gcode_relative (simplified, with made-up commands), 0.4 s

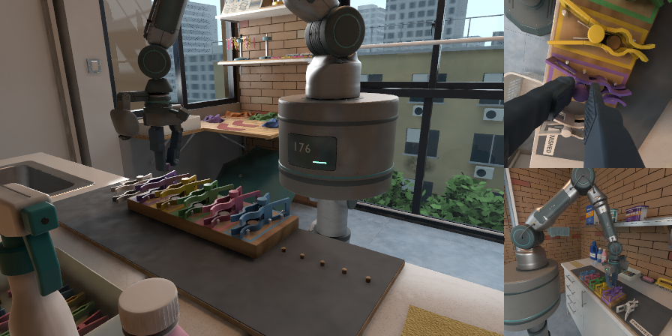R 447 -267 115, 4 1 -100, 100 -3 4, 18. Base. Camera 967 414 347, -76 -58 -28, -60 80 -3

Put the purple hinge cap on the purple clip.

G91 G1 X0.4 Y-9.2 Z-8.5 A0.0 B0.0 C0.0 S0.0
